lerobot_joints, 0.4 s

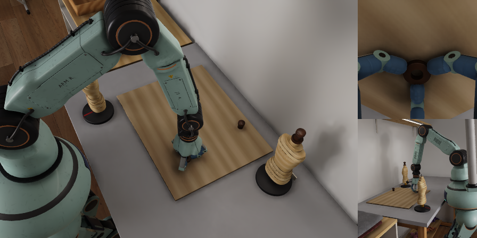R joints 30 44 115 10 16 50, 367 -226 8, 1 0 -100, 0 -100 0, 28, tips 0 -22 132, 18 11 131, -19 11 131. Torso joints 311. Base. Camera -44 -592 961, 43 43 -80, 73 -68 2
{"j1.pos": 30.5, "j2.pos": 43.9, "j3.pos": 115.2, "j4.pos": 9.9, "j5.pos": 16.2, "j6.pos": 50.2, "grip.pos": 19, "thumb_x.pos": 0.0, "thumb_y.pos": -22.1, "thumb_z.pos": 131.7, "index_x.pos": 18.5, "index_y.pos": 10.6, "index_z.pos": 131.0, "middle_x.pos": -18.9, "middle_y.pos": 11.0, "middle_z.pos": 131.0, "t1.pos": 310.7, "forward.pos": 0.0, "left.pos": 0.0, "turn_left.pos": 0.0}

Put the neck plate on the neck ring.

{"j1.pos": 30.5, "j2.pos": 42.1, "j3.pos": 115.8, "j4.pos": 9.1, "j5.pos": 17.5, "j6.pos": 50.9, "grip.pos": 9, "thumb_x.pos": 0.0, "thumb_y.pos": -20.4, "thumb_z.pos": 131.0, "index_x.pos": 15.6, "index_y.pos": 8.8, "index_z.pos": 129.7, "middle_x.pos": -16.7, "middle_y.pos": 10.1, "middle_z.pos": 129.8, "t1.pos": 310.8, "forward.pos": 0.0, "left.pos": -0.1, "turn_left.pos": 0.0}
